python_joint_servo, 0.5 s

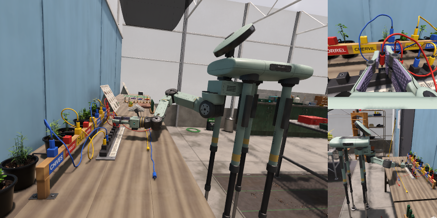R joints 63 98 -113 134 -12 -82 -68, 795 -42 921, 98 -17 -3, -17 -99 0, 12. Torso joints 614. Base. Camera 654 966 1174, -14 -98 -16, -99 13 8
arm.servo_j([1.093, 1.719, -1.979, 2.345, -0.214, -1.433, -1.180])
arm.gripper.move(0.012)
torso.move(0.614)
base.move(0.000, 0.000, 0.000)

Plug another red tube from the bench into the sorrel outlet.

arm.servo_j([1.092, 1.715, -1.990, 2.334, -0.215, -1.422, -1.181])
arm.gripper.move(0.000)
